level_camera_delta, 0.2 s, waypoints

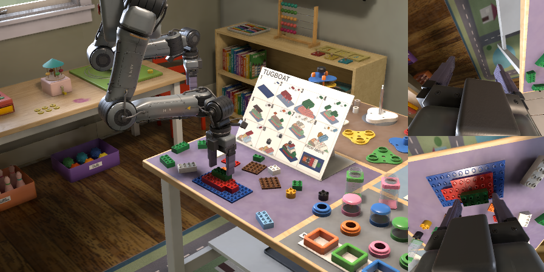R 27 890 1601, 0 100 0, -67 0 74, 72. L -79 812 2152, 0 100 0, 17 0 -99, 94. Base. Camera 952, -2 44 90, 100 3 0

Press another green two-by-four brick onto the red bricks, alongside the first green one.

R468487524500506500504 L500500500 B500500500
